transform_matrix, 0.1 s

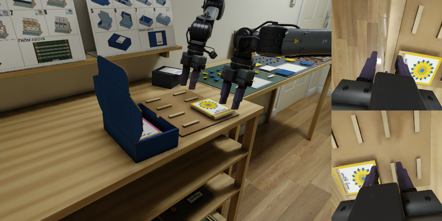R 264 -177 92, 21 -1 -98, -4 -100 0, 42. L 275 38 93, 21 -1 -98, -5 -100 0, 42. Base. Camera 913 476 423, -57 -69 -44, -78 62 3
right matrix: 0.977 -0.044 0.210 0.264 -0.043 -0.999 -0.009 -0.177 0.211 -0.001 -0.978 0.092; gripper: 0.042
left matrix: 0.977 -0.045 0.210 0.275 -0.045 -0.999 -0.005 0.038 0.210 -0.004 -0.978 0.093; gripper: 0.042
base: 0.000 0.000 0.000

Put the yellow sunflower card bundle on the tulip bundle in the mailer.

right matrix: 0.977 -0.043 0.210 0.228 -0.043 -0.999 -0.008 -0.176 0.210 -0.002 -0.978 0.063
left matrix: 0.977 -0.055 0.207 0.240 -0.054 -0.998 -0.011 0.038 0.208 0.000 -0.978 0.065
